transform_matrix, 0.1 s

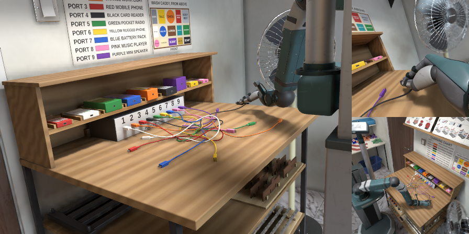R 447 594 827, -1 91 -42, 97 11 21, 0, tips 20 35 125, 23 45 124, 8 51 127. Base. Camera -736 5 1117, 75 61 -25, 61 -79 -8
matrix: -0.236 0.972 -0.011 0.447 0.408 0.110 0.906 0.594 0.882 0.209 -0.423 0.827; gripper: 0.000; thumb: 0.020 0.035 0.125; index: 0.023 0.045 0.124; middle: 0.008 0.051 0.127
base: 0.000 0.000 0.000

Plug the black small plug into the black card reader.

matrix: -0.334 0.941 0.053 0.481 0.439 0.105 0.892 0.597 0.834 0.322 -0.448 0.813; thumb: 0.017 0.048 0.121; index: 0.022 0.043 0.124; middle: 0.006 0.042 0.123
